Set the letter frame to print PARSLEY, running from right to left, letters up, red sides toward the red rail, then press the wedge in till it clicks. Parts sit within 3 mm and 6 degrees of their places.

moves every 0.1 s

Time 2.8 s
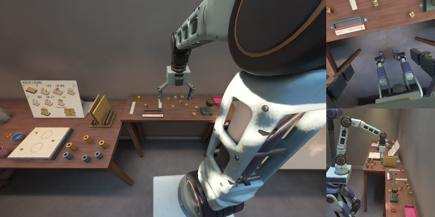C547 R517600359500600500600500506138e530502277

hold
B505500500
B516502500
B532503500
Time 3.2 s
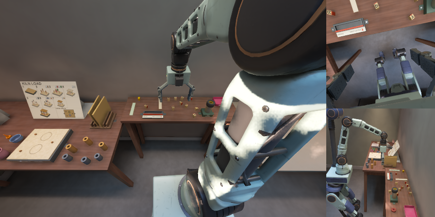C547 R517600360499600501600500506138e530502276

B545505500
B553505500
B555506499
B550505499
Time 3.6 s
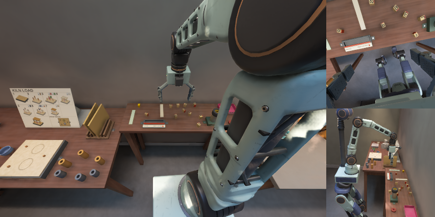C547 R517600359500600500600500506138e531502274

B541504500
B528503500
B512501500
hold
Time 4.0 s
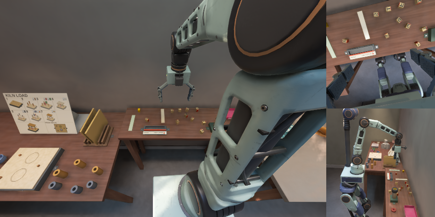C547 R517600359500600500600500506138e530502277

hold
hold
hold
hold
hold
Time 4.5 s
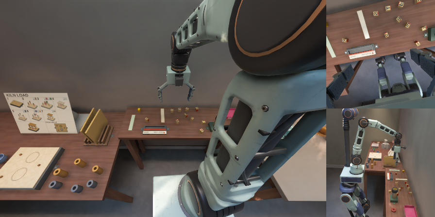C547 R517600360500600500600500506138e530502277

R501500501500504500460
R502502502500508500460
R504507503500516500460
R507514504500523500460
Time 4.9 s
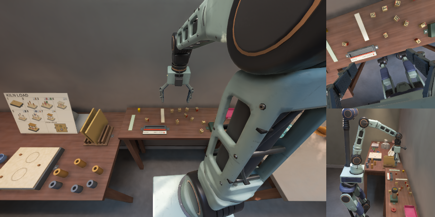C547 R518602360500600501600500493118e530502278

R509525506500530500460
R510534508500535500460
R510543508500538500460
R510548508500538500460
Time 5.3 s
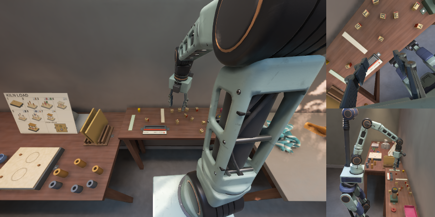C547 R522616364500600500583500445060e528504286

R510550507500537500474
R510548508501537500500
R509542507501533500500
R508534505501527500500
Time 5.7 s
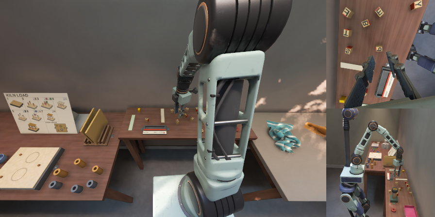C547 R526637367499600500543500410034e525510300

R506524503501519500500
R503515502501511500500
R501506501500505500500
hold
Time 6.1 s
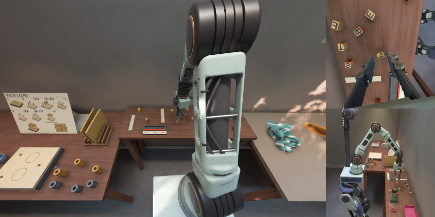C547 R528644368499600500524500403034e524513305

hold
hold
hold
R500503501
R500507501
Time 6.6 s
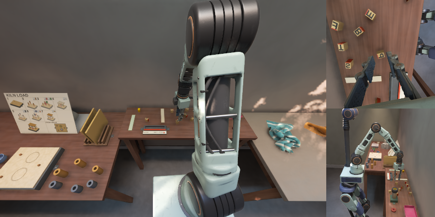C547 R528645368499600500524501403034e524513305

R500513501
R500517500
R500519500
R500519500
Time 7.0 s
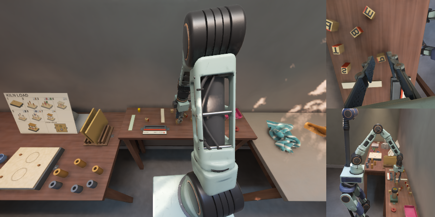C547 R528652368499600500524500403034e523516310

R500514500
R500508500
R500503500
hold
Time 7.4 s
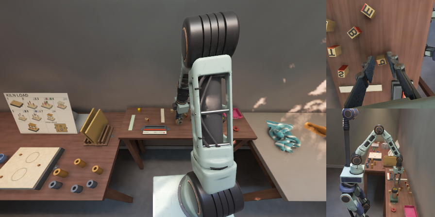C547 R528656368499600500524500403034e523518312

hold
R500500500500500500466
hold
hold
hold
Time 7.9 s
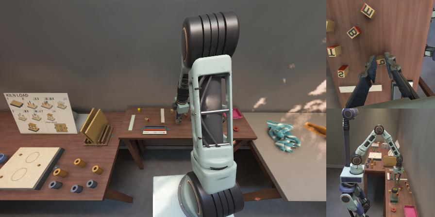C547 R528656368499600500524500403022e523518312

hold
hold
hold
hold
R500494500500499500500
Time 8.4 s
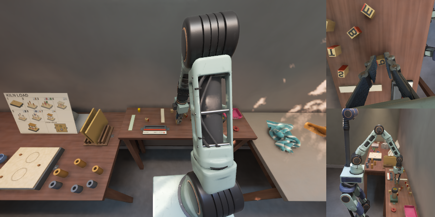C547 R528656368499600500524500403021e523518312

R499487500500498500500
R497477499501494500500
R495472498500488500500
R493477496500480500500
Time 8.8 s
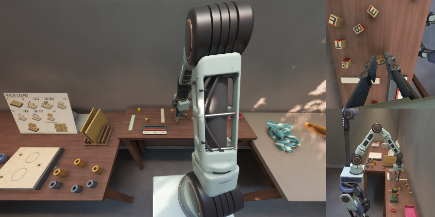C547 R527647368499600501533501406021e524513306

R491486496500474500500
R489494495500469500500
R487498494500465499500
R487500494500463500500
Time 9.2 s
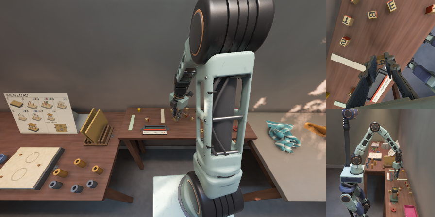C547 R522643366500600501571501430021e525511302

R486501494500463500500
R486501494500463500500
R486500494500463500500
R487500494500464500500
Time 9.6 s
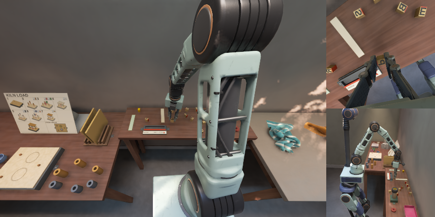C547 R516643363499600501598501480021e527510301

R487500494500464500500
R487500494500463500500
R487500494500464500500
R487500494500464500500
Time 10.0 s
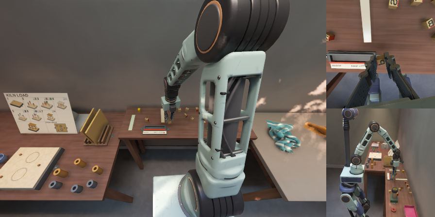C547 R510643360499600501594500535021e528510301

R487500494500464500500
R487500494500463500500
R486500494500463500500
R487500494500463500500
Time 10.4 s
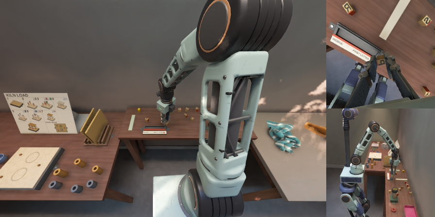C547 R504643358499600501561500579021e529510301

R487500494500464500500
R488501495500466500500
R489502495500471500500
R491506496500477500500
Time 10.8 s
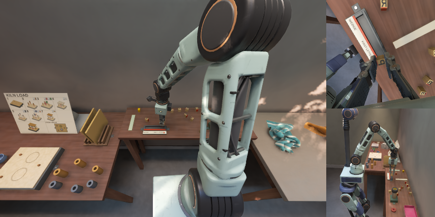C547 R499643355499600501515499599021e530510301

R494510498500485500500
R497511499500492500500
R499509500500497500500
hold
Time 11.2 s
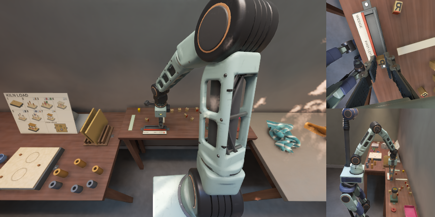C547 R497648354499600501500499600021e530512305

R500501500500500500500
hold
hold
R502503500
R503506499500501500500
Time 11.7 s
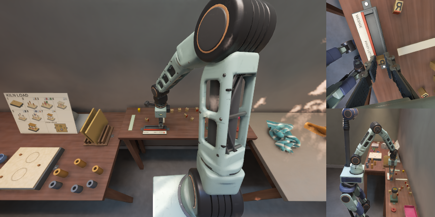C547 R497648354499600501500499600021e530512305

R504508499
R503508500
R503508500
R503506500
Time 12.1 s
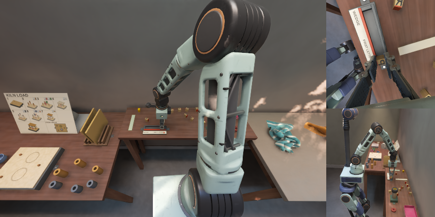C547 R499652354499600501501499600021e530513307

R502504500
R502502500
hold
hold
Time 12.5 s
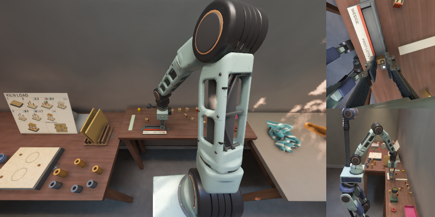C547 R500653354499600501501499600021e530514308

R500500500500500500513
hold
hold
hold
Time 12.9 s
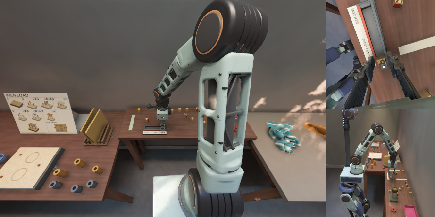C547 R500653354499600501501499600034e530514308

R500499500
R501494500
R502488501
R506482504500500499500
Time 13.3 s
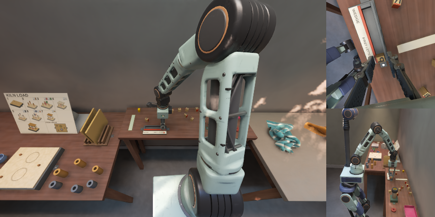C547 R500649355499600501501499600034e531513306

R513479508
R523484515500499498500
R533493521500498497500
R541498527500498496500
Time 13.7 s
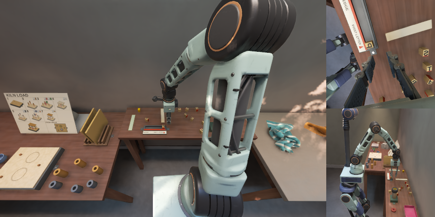C547 R512644362503600501499499600034e534511304

R547500530500498496500
R549500532501497495500
R550500532501497495500
R549500532501498495500
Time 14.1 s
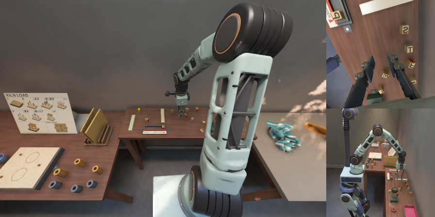C547 R533644376509600501495499600034e541515310

R550500532501498495500
R549500532502498495500
R548500531502498495500
R544500528501498496500
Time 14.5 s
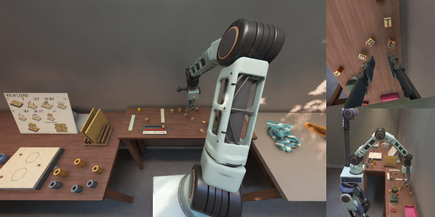C547 R554644390516599503492498600034e547521316

R539500525501498496500
R529500519
R518500512501499498500
R509501506501499498500
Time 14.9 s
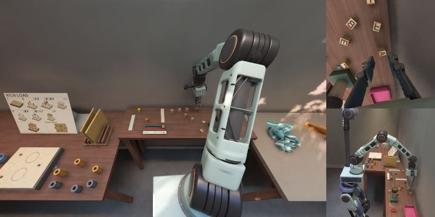C547 R566644397519598504490498599034e552526321

R503503502
hold
hold
hold
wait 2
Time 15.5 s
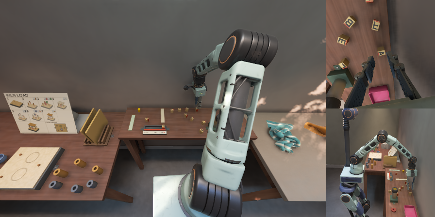C547 R566645397520598505489497599034e551526321

R500503501501501499500
R499506502501502498500
R498511503500502497500
R498515503500502496500
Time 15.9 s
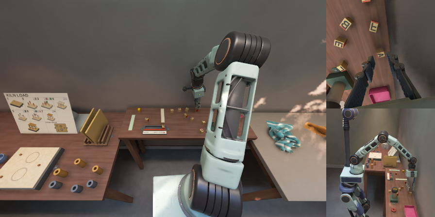C547 R565648398523597505492497600034e550528323

R499518502
R500517501501501499500
R501513500
R500508500
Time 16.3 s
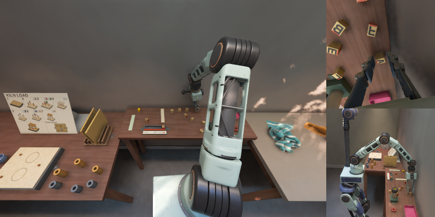C547 R565655398525597505493496600034e548531326

hold
hold
R500500499500500500466
hold
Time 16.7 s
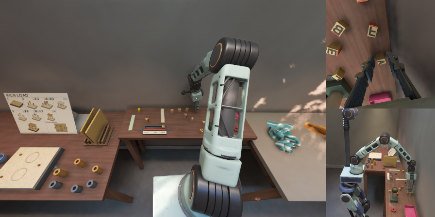C547 R565655398525597505493496600034e548531327

R500500500
hold
hold
hold
hold
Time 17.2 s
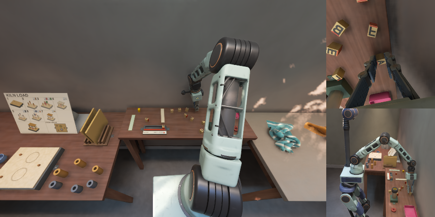C547 R565655398525597505493496600022e548531327

hold
hold
hold
R500494500
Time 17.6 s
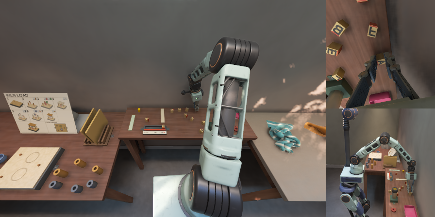C547 R565655398525597505493496600021e548531327

R499486500
R495476497
R490471494
R480476487
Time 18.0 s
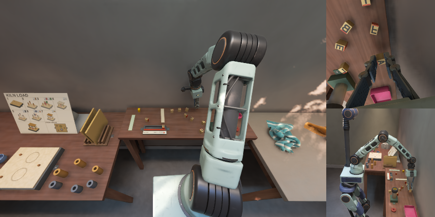C547 R563646397525597506493496600021e547526322

R469485482499501500500
R459494476
R452498472499502500500
R449500470499502500500
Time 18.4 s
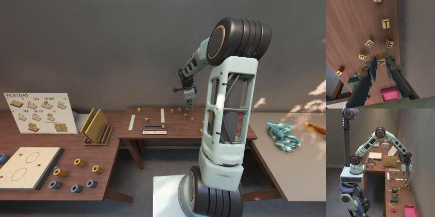C547 R546642387525597505495496600021e539519315

R448500470498502500500
R449501470
R449501470499501500500
R448500469499502500500
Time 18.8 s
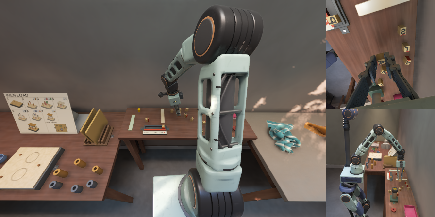C547 R524642373526597503497498600021e529515310

R449499470
R450500471499502501500
R452501472
R459500476499501500500
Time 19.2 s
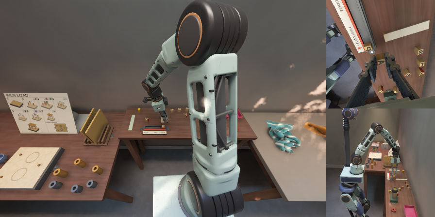C547 R502642360526597502500498600021e520514306

R469500482499501500500
R480502489499501501500
R489504494
R496509498
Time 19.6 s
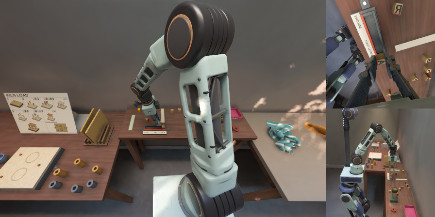C547 R492643354525597500501499600021e516515306

R499513500
R500513500
R500509500
hold
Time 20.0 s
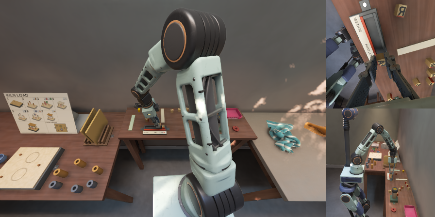C547 R492648354525597500501500600021e515517309

R500501500
hold
hold
R502502500
R503504500
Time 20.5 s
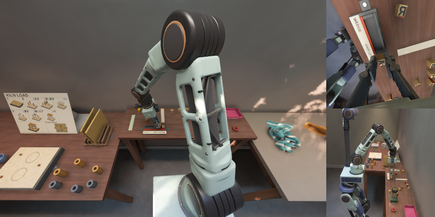C547 R492648354525597500501500600021e515517309

R504507500
R504508499
R503508499
R503507500
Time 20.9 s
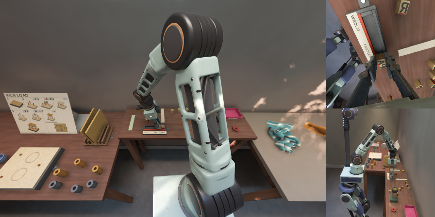C547 R493651354525597500501499600021e514518310

R502504500
R502502500
hold
hold
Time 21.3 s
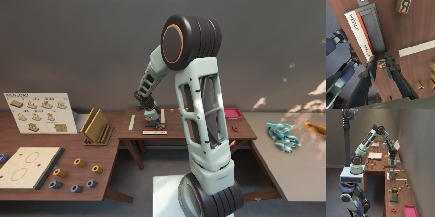C547 R494653354525597500501499600021e514518311

hold
hold
R501501499
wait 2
R501501499500500500513
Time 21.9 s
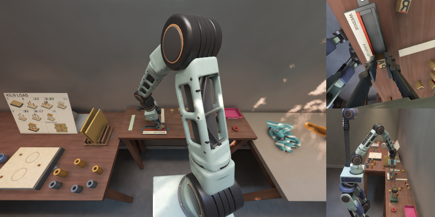C547 R494653354525597501501499600021e514518311

hold
hold
hold
R499496501
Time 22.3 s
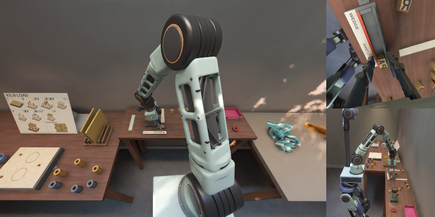C547 R494653354525597501501499600034e514518310

R499490501
R497484502500496501500
R494479504499490502500
R488481509499483503500
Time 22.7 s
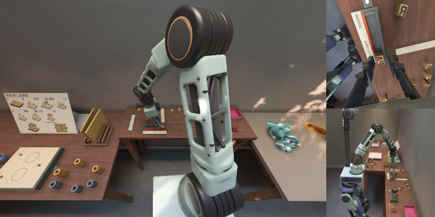C547 R492645355523597503490500600034e517515307

R482490514499476505500
R478497516498469507500
R475500518497465507500
R474500519496463507500
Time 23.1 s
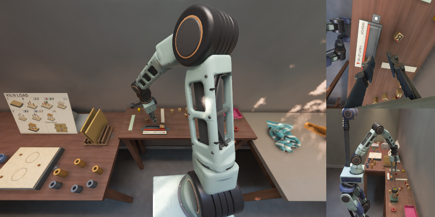C547 R484644362513599507452500588034e520516309

R473501519495463507500
R476501518495466506500
R480501515495471505500
R484503511496477503500
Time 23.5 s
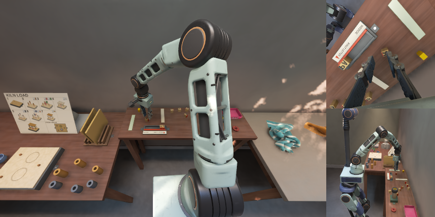C547 R473644370501600502413500550034e525522319

R490505507498485502500
R495505503499492501500
hold
R500501500
hold
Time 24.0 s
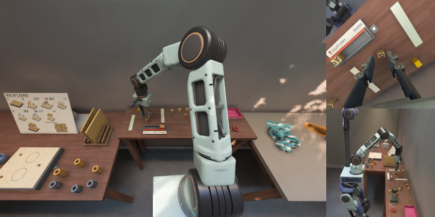C547 R470646371499600501408499540034e526526323

R500500500
R499502500
R499506499500502500500
R499513498
R499520498500501500500
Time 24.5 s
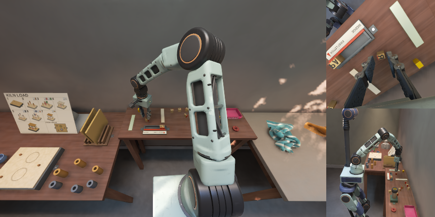C547 R470648371500600500409499542034e525527324

R500521500
R500516501
R500508500
hold
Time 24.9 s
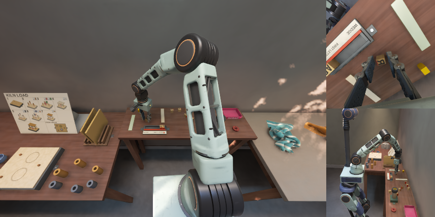C547 R470655370500600500409499542034e523530326

hold
hold
R500500500500500500466
hold
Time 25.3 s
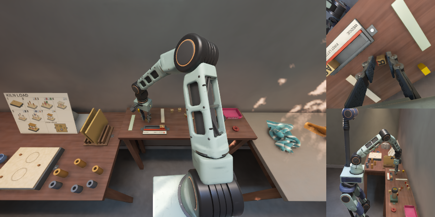C547 R470655370499600501409499542028e523530326

hold
hold
hold
hold
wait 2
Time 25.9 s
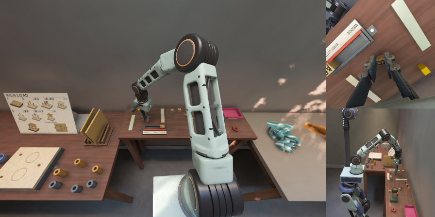C547 R470655370500600501409499542021e523530326

R500494500
R501486500500501500500
R503477498500506500500
R506471495500511500500
